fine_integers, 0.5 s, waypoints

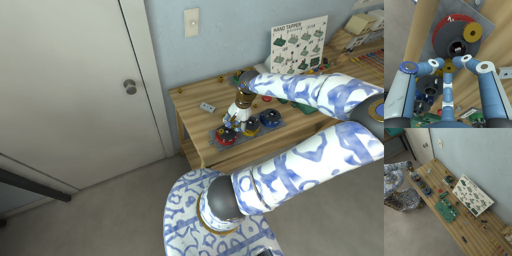R 332 -214 79, 0 -1 -100, 100 -1 0, 18, tips 0 -15 144, 16 8 145, -16 9 146. Base. Head -22 55. Camera 7 124 676, 53 -21 -82, -37 -93 0
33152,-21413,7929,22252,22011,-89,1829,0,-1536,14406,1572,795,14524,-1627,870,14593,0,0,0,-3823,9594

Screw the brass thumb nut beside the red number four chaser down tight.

33133,-21061,7984,30747,5813,20,298,0,-401,13857,-579,-35,13303,528,-357,13232,-8,7,1,-3823,9595
